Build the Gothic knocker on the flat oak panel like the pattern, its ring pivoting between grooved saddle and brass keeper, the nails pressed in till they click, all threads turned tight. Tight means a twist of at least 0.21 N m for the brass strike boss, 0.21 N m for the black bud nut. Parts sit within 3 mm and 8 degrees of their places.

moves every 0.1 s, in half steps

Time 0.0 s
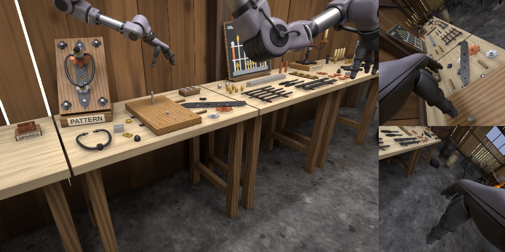C525 R644552452500600500584500554096t515488623i526605624m505606625r484606622l460602603e550520411 L466564573500600500416500446096t515512623i526395624m505394625r484394622l460398603e370487545

hold
R489504488500488500500t500503501i500497501m500496500r500496500l501497501 L500502487500504500500
R470510469499468502500t500507501i499493501m500493500r501493500l501495503 L500506464500512500500
R452516448499450502500t500510501i499490501m500490500r501490500l502493504 L500510445500516500500
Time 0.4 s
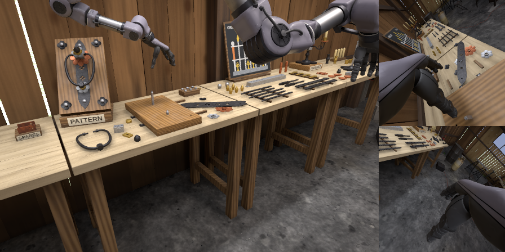C525 R640553448499600499575501566093t515493624i525600626m505601625r484601622l461598605e549519406 L466564568500600500413500451096t515512623i526395624m505394625r484394622l460398603e369490539

R445518439501440504500t500511500i499489500m500489500r501490500l501494503 L500510443500518500500
R438520434501434504500t500511500i499490500m500489500r501489500l501494503 L502510444500518500500
R436520434501434504500t500507501i500497500m500498500r500495500l501496502 L502510444500518500500
R438522434501434504500t501525499i499488500m500493500r500496500l501496502 L500510443500518500500
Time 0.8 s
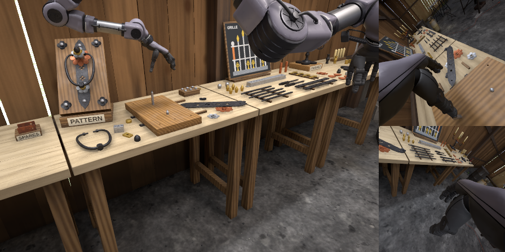C525 R627557434498600498536502593071t515505625i524590626m505592625r485590622l463591608e547513384 L466566556500600500407500463096t515512623i526395624m505394625r484394622l460398603e370499519

R437522436500434506500t500501500i500499500m500498500r500499500l500498501 L500512445500518500500
R437522436498434506500t500510499i500495500m500496500r500498500l500498501 L502512446500518500500
R438524434499434504500t499491500i500502500m500498500r500497500l500498500 L502512446500518500500
R436526434499432504500t500493500i500502500m500501500r500499500l500499500 L500514445499520502500
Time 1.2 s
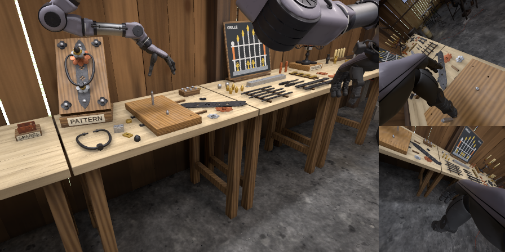C525 R614562420497600496488504599060t515512625i524585626m505587625r486588622l463587609e546505372 L466569544500600500403500475096t515512623i526395624m505394625r484394622l460398603e375503501

R436528434497432503500m500501500 L500516445499520502500
R437530436497434503500m500501500r500501500 L501518448500518500500
R438530434495434502500 L499520447498516499500
R436530434495434502500 L499524453498514499500
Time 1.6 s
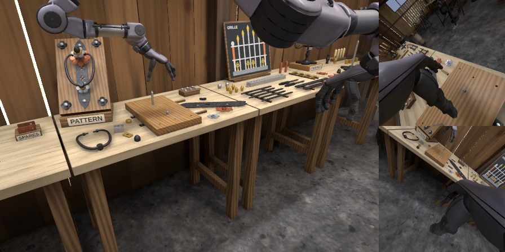C525 R600568406499600492443506582068t515506625i524588626m505588625r486588622l463588609e544503368 L466573533500600500401500488096t515512623i526395624m505394625r484394622l460398603e381504485

R435532436495434502500 L500526464500512500500
R435534436495432502500 L501520477500508500500
R435538436496432501500 L501510492
R436544438496434501500
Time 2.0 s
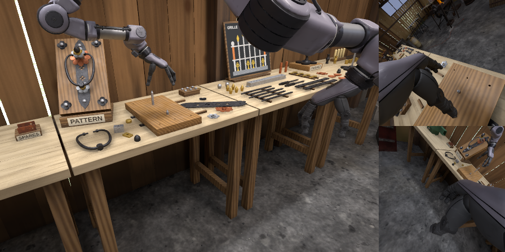C525 R587576393504599490411508545068t515505625i524588626m505588625r486588622l463588609e538504364 L466577529500600500400500493096t515512623i526395624m505394625r484394622l460398603e385505478

R435548436496434501500
R438554439496438499500
R446560448496448499500
R462558464498462499500
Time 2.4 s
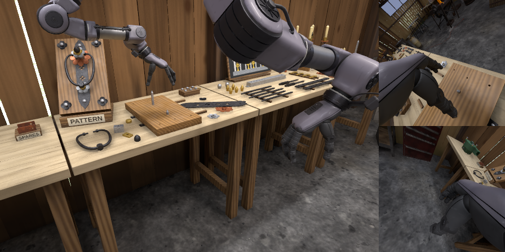C525 R575588381508599490400509504068t515505625i524588626m505588625r486588622l463588609e527509363 L466577529500600500400500493096t515512623i526395624m505394625r484394622l460398603e385505478

R481544481498480499500
R494526492498492499500
hold
hold
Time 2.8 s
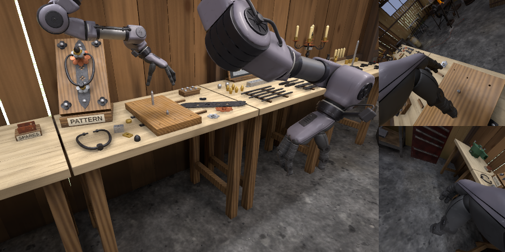C525 R573593379509599490400509498068t515505625i524588626m505588625r486588622l463588609e523513366 L466577529500600500400500493096t515512623i526395624m505394625r484394622l460398603e385505478

hold
B500500502
B500500507
B500501514
B500502521
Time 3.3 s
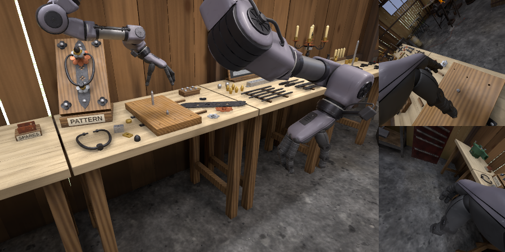C525 R575593381509599490400509496068t515505625i524588626m505588625r486588622l463588609e525513367 L465577529500600500400500491096t515512623i526395624m505394625r484394622l460398603e384505477

B501502528
B501502534
B501503541
B500504547
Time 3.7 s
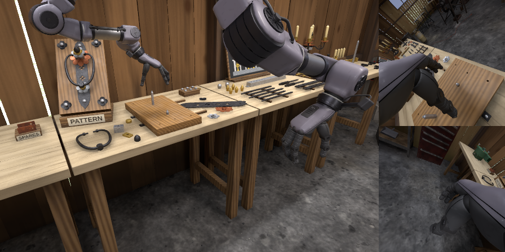C525 R582593394510599491401509486068t515505625i524588626m505588625r486588622l463588609e534513375 L458577530500600500402500481096t515512623i526395624m505394625r484394622l460398603e382505470

B500504552
B501504558
B501504564
B501505567
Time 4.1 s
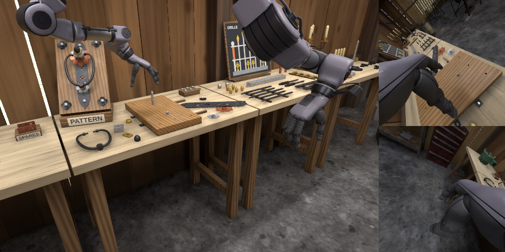C525 R591593417512599493405509470068t515505625i524588626m505588625r486588622l463588609e547513390 L445577530500600500407500465096t515512623i526395624m505394625r484394622l460398603e381504458

B501505572
B501505576
B501506577
B501506582
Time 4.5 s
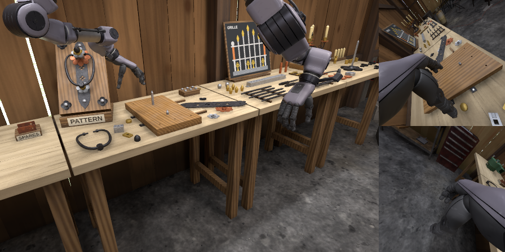C525 R596593444513599495413509452068t515505625i524588626m505588625r486588622l463588609e559513413 L432577527500600500415500447096t515512623i526395624m505394625r484394622l460398603e383504443

B501506585
B501506585
B501506584
B501506585
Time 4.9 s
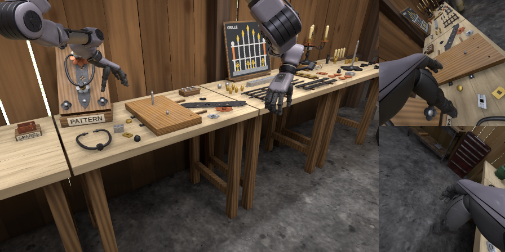C525 R594593485514599499430509429068t515505625i524588626m505588625r486588622l463588609e567513441 L413577518500600500433500426096t515512623i526395624m505394625r484394622l460398603e389504425

B501506586
B501506583
B501506584
L500500500 B501506581
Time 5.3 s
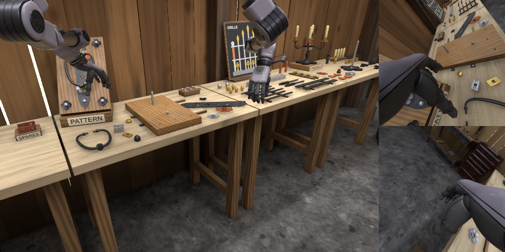C525 R582593519513599502450509414068t515505625i524588626m505588625r486588622l463588609e567513470 L399577507500600500454500411096t515512623i526395624m505394625r484394622l460398603e399504410

B501506580
B501506576
B501505570
B501504567
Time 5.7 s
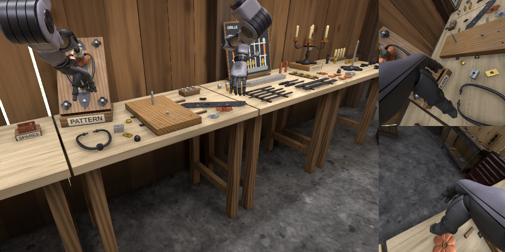C525 R565593548512599505471509405068t515505625i524588626m505588625r486588622l463588609e561513496 L389577493500600500476500403096t515512623i526395624m505394625r484394622l460398603e411504399

B501504562
B501504556
B500504553
B500504547
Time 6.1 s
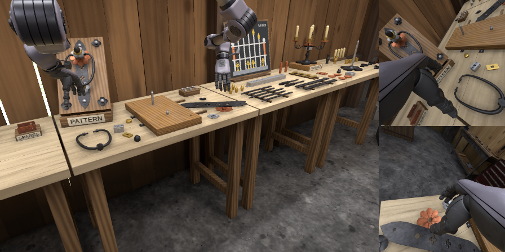C525 R547593566511599508488509401068t515505625i524588626m505588625r486588622l463588609e553513515 L384577481500600500493500400096t515512623i526395624m505394625r484394622l460398603e422504393

B501503540
B501502534
B500502527
B500502521
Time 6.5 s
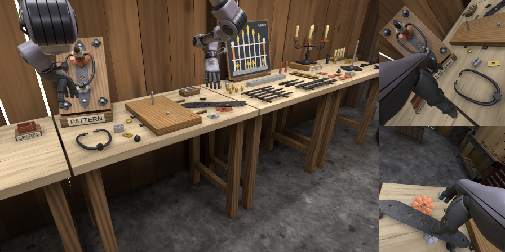C525 R536593575510599509497509400068t515505625i524588626m505588625r486588622l463588609e546513525 L382577475500600500502500400096t515512623i526395624m505394625r484394622l460398603e429504390

B500501513
B500500506
hold
hold
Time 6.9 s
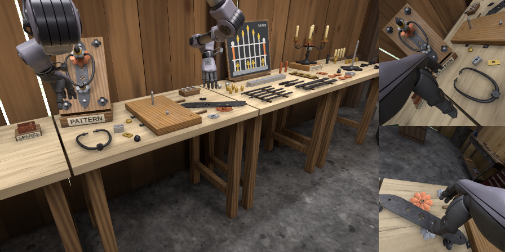C525 R533593577510599509501509400068t515505625i524588626m505588625r486588622l463588609e545513527 L382577472500600500506500400096t515512623i526395624m505394625r484394622l460398603e431504390

hold
hold
E497500
E482502
E455504
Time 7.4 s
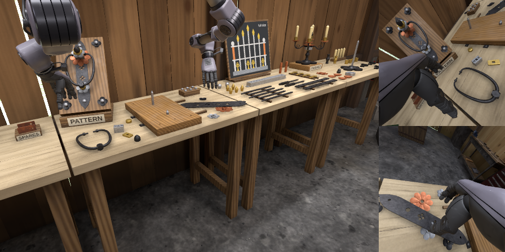C525 R533593577510599509501509400068t515505625i524588626m505588625r486588622l463588609e545513527 L382577472500600500506500400096t515512623i526395624m505394625r484394622l460398603e431505390

E423507
E392509
E368511
E351513
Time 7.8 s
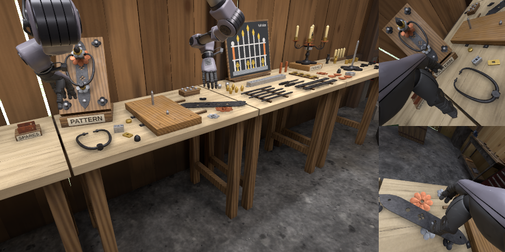C525 R533593577510599509501509400068t515505625i524588626m505588625r486588622l463588609e545513527 L382577472500600500506500400096t515512623i526395624m505394625r484394622l460398603e431505390

E342514
E343514
E356512
E377510
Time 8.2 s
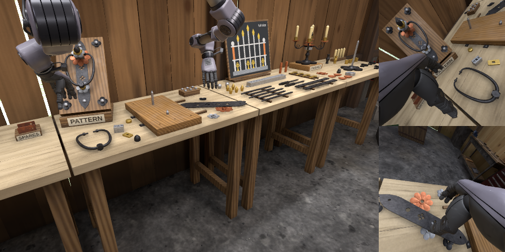C525 R533593577510599509501509400068t515505625i524588626m505588625r486588622l463588609e545513527 L382577472500600500506500400096t515512623i526395624m505394625r484394622l460398603e431505390

E406508
E440506
hold
hold
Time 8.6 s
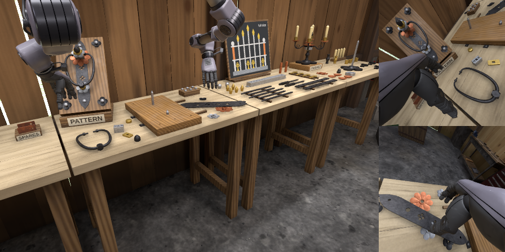C525 R533593577510599509501509400068t515505625i524588626m505588625r486588622l463588609e545513527 L382577472500600500506500400096t515512623i526395624m505394625r484394622l460398603e431505390

hold
hold
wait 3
R500506500e500506500 L500506500e500506500
R500522500e500522500 L500522500e500522500
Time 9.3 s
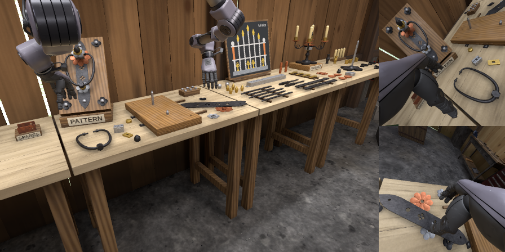C525 R533593577510599509501509400068t515505625i524588626m505588625r486588622l463588609e545513527 L382577472500600500506500400096t515512623i526395624m505394625r484394622l460398603e431505390

R500538500e500538500 L500536500e500536500
R500544500e500544500 L500544500e500544500
R500542500e502542501 L500542500e500544500
R500530500e504532502 L500532500e500534500
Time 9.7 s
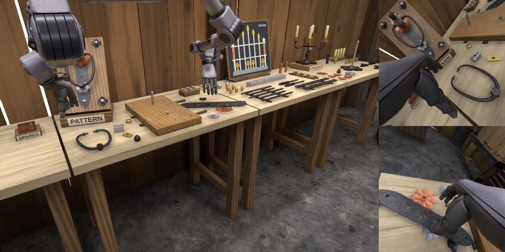C525 R533601577510599509501509400068t515505625i524588626m505588625r486588622l463588609e545522527 L382585472500600500506500400096t515512623i526395624m505394625r484394622l460398603e431514390

R500514500e502516501 Le500518500
R500504500 L500504500
hold
hold
hold
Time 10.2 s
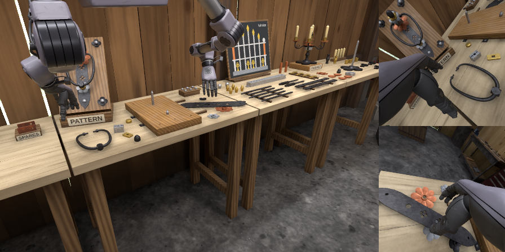C525 R533604577510599509501509400068t515505625i524588626m505588625r486588622l463588609e545524527 L382588472500600500506500400096t515512623i526395624m505394625r484394622l460398603e431516390

R496524503m500499500r500499500l500499500
R493546505500498500500t500502500
R488558505t500510500i500496500m500497500
R491558504498498499500t500499500i500501500m500499500
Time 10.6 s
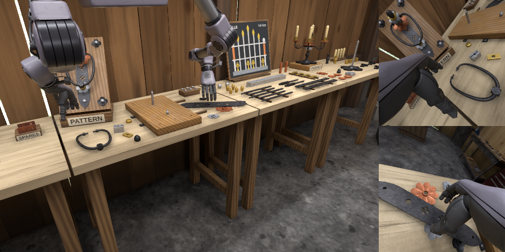C525 R531612578510599509501509400065t515508625i524587626m505587625r486588622l463587609e537530527 L381588472500600500506500400096t515512623i526395624m505394625r484394622l460398603e431516390

R496548503t500508500i500496500m500497500
R497538501t500496500i500501500m500501500
R500526500
R500522500
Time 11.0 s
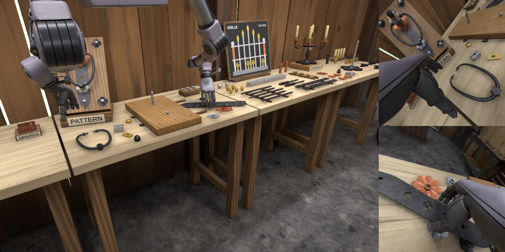C525 R531620578510599508502508400063t515509625i524586626m505587625r486587622l463587609e529534529 L382588472500600500506500400096t515512623i526395624m505394625r484394622l460398603e431516390

R500514500
R500510500
hold
hold
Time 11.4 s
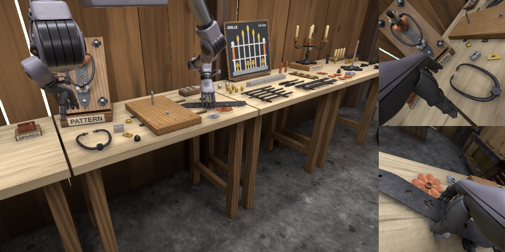C525 R531622578510599507502507400065t515507625i524587626m505587624r486587622l463587609e527535530 L382588472500600500506500400096t515512623i526395624m505394625r484394622l460398603e431516390

hold
Rt500501499i500499499m500497501r500497500l501495500
Rt500503500i500497500m500495501r500495500l501494500
Rt500504500i500496500l501494500
Rt500505500i500495500m500495501r500495500l501494500
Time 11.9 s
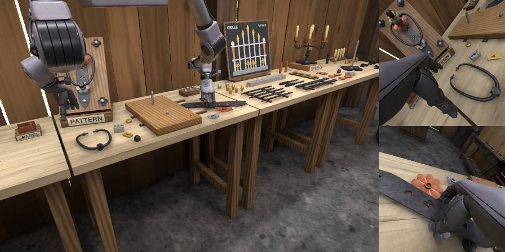C525 R531622578510599507502507400060t515510625i524584626m505586624r486583622l465581609e527535530 L382588472500600500506500400096t515512623i526395624m505394625r484394622l460398603e431516390

Ri500496500r500495500l501494500
Rt500499500i500495500r500495500l501494500
Ri500499500r500501500l501494500
Rm500495501r500501500l501494500
Ri500501500l501495500
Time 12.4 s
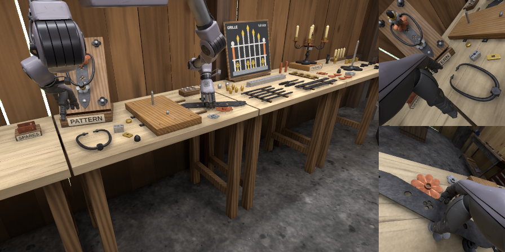C525 R531622578510599507502507400059t515509625i524581626m505585624r486582622l467572609e527535530 L382588472500600500506500400096t515512623i526395624m505394625r484394622l460398603e431516390

Rl501495500
R501504503l501495500
R500502504500500500500l501495500
R500500504498500499500m500495501l501496500
